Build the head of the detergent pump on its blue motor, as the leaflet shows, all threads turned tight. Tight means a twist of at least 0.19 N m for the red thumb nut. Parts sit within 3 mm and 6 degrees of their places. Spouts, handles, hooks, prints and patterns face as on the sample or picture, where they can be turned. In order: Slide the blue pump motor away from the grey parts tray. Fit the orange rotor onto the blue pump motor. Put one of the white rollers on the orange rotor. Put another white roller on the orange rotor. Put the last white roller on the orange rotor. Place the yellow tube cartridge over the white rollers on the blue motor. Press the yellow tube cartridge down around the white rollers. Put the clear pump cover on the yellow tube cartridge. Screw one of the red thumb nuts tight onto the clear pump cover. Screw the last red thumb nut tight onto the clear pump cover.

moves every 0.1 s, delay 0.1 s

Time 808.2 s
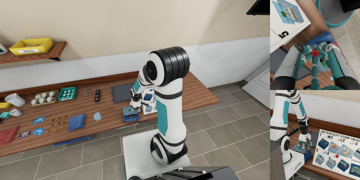C550 R504691355501600500401501485020t500481645i519494646m511514645r490513645l484495645e525541307

R501499498500552500500
R500499498500552500500
R500499498500552500500
R500499498500552500500
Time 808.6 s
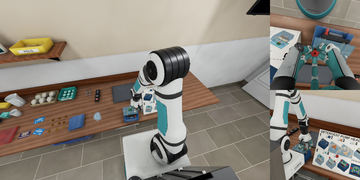C550 R504691355500600500419500559020t500481645i518494646m510514645r489513645l483494645e525541307

R500499498500552500500
R500499499501552501500
R499499499501552501500i490503495r506494495l511501494
R499499499500552500500
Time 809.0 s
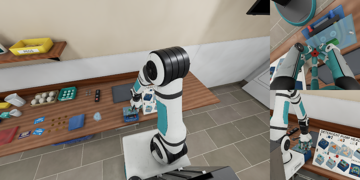C550 R504691355500600500484500599020t500481645i518495646m510515645r489513645l483495646e525541307

R499499499500552500500
R499498499500552501500
R499498499501552501500
R499499499501552500500i491502495
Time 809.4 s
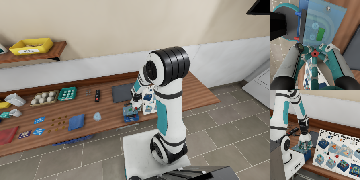C550 R504691355500600500557500582020t500482645i518495646m510515645r489514645l483495645e525541307

R499499500501552500500
R499498500500552501500r507493496
R499498500500552501500i490501496
R500499500501552500500m496492496
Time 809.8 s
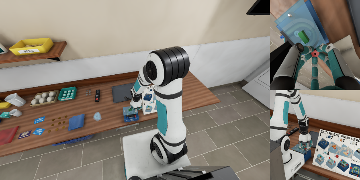C550 R504691355500600500598500518020t500482645i519495646m510516645r489514645l483495645e525541307

R499499500501552500500l511500495
R499499500501552501500t500504498i491502496m496494497r505494496l509500496
R500499501500545501500t500502499i496501498m498497498r502497498l504500498
R500499501500536500500t500499500i500500499m499500500r499500500l499500500
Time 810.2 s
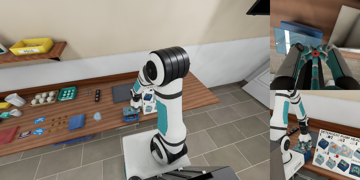C550 R504691355500600500583500444020t500482645i519494646m511515645r490514645l484495645e525541307

R500499500500522500500m500501500
Rt500499500i501500500r499500500l499499500
R501499500501491500500t500499500m500501499r499501500l499499500
R501498500500476500500t500498500i502499500m500502499r498502500l498498500
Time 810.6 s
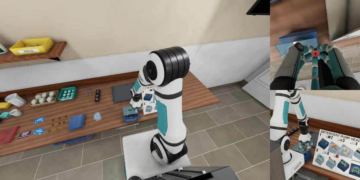C550 R504691355500600500558500419023t500481645i521494646m512517646r489515645l482496645e525541307

R501498499500463500500
R501499499500454500500m501501500
R501499499500449500500l499500500
R501499500500448500500
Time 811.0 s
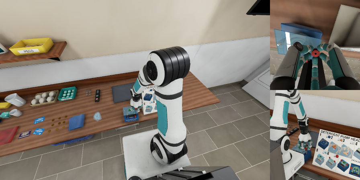C550 R504691355500600500590500457028t500479645i522493646m512519645r487517645l480494645e525541307

R502499500500448500500
R502500499500448500500t500499500l499500500
R501500499500448500500
R501499499499448500500
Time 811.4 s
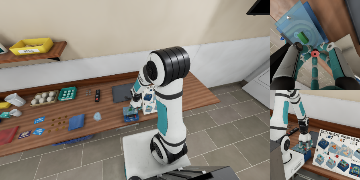C550 R504691355500600501594499533028t500479645i522493646m513519645r487518646l480494645e525541307

R501499499499448500500t500498501i501499500m501501501r499501500l498499501
R501499499500449500500
R501499499500449500500r500501500
R502499499500448500500
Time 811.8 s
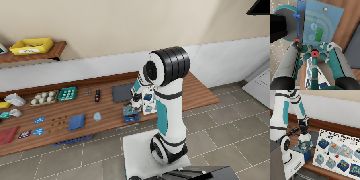C550 R504691355500600500545500590031t500477646i523493646m514519646r486518646l478493646e525541307

R502499500500448500500r500501501l499499500
R501499500500448500500t500499500r499501501
R501499499500448500500t500499501r499501501
R501499499500448500500m501501500
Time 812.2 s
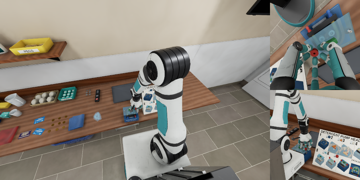C550 R504691355500600500469500595032t500476646i523492646m514520646r486519646l477493646e525541307

R501499499500448500500
R501500499500448500500
R501500499500448500500
R502499499500448500500
